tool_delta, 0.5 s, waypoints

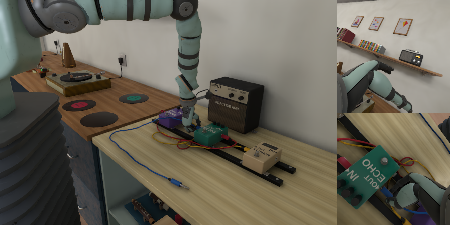R 114 435 884, 52 71 47, -53 70 -47, 6, tips 13 28 104, 16 48 105, 4 45 105. L -578 57 1098, 98 14 14, 7 41 -91, 81, tips 13 10 103, 18 -89 104, 3 -89 105. Camera 1234, 0 39 92, 100 0 0

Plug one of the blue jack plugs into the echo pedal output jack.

R512500499500500500494t505532483i500478489m501491495 L499499498500500500500
